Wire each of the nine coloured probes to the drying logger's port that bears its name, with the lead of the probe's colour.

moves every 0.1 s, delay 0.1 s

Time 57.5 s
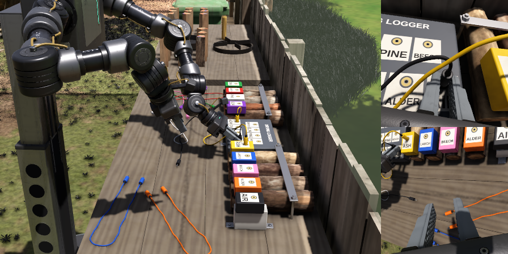C524 R492641560536585539527531409027e411582508 L544695646579560484480500402023e484610709

hold
L500499501
L500498501
L500495502
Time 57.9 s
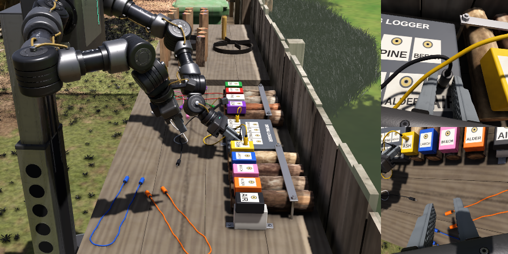C524 R492641560536585539527531409027e411582508 L544695646579560484480500402021e485610709

L500493501500500499500
L501493501
hold
hold
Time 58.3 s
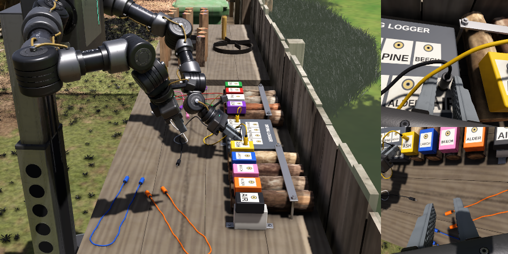C524 R492641560536585539527531409027e411582508 L544693647579559484480500402021e485609710

L500500500500500500479
hold
hold
hold
hold
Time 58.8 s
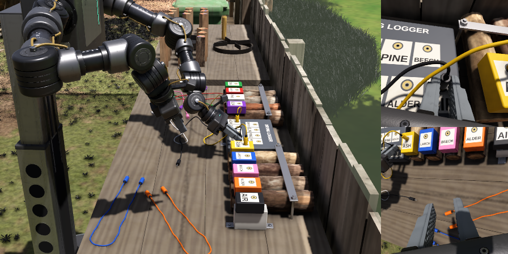C524 R492641560536585539527531409027e411582508 L544693646579559484480500402013e485609710

hold
L500503501
L500506501
L500509501
L500512501
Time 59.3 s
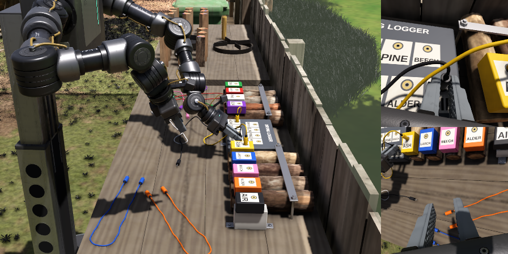C524 R491641560536585539527531409027e411582508 L544693646580558484480500402012e485609710

L500515501
L500517501
L500517502
L500513502
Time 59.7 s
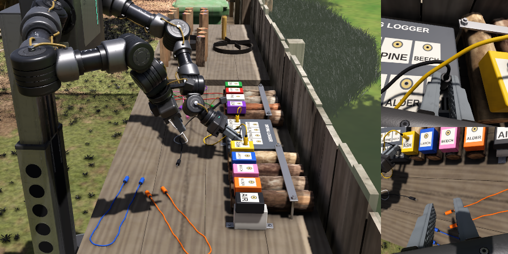C524 R491641560536585539527531409027e411582508 L544694646581557484480500402013e484611709

L500509502
L500506502
L500503502
L500500502
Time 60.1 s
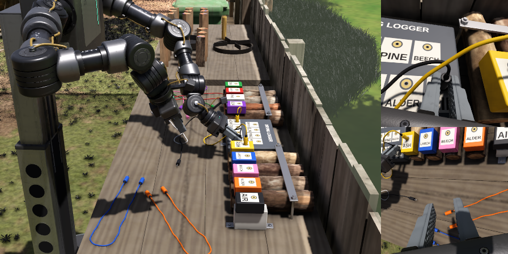C524 R492641560536585539527531409027e411582508 L545694646580558484480500402012e485610710

L500499502
hold
hold
L499499502500499499514
hold
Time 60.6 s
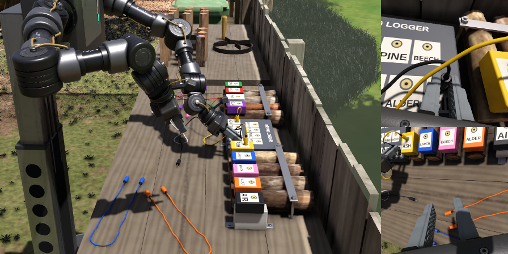C524 R492641560536585539527531409027e411582508 L545694646579559484480500402012e485610710

hold
hold
L498498500
L493495500
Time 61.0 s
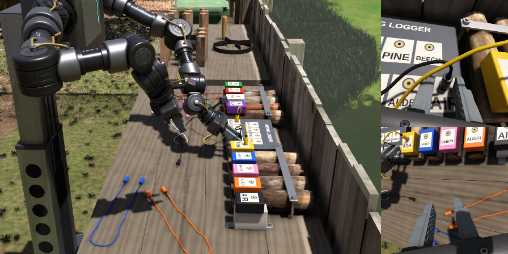C524 R492641560536585539527531409027e411582508 L544694647580558484480500402026e485610710

L488490502
L483484504
L480476505
L477467505500500501500
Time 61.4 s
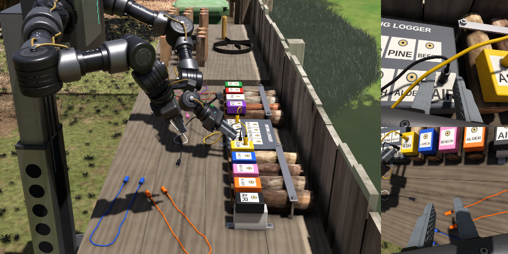C524 R492641560536585539527531409027e411582508 L538688648580558484480500402026e487607715

L475458505502501501500
L472450505504504502500
L472460505508510504500e502501520
L474484507513516507500
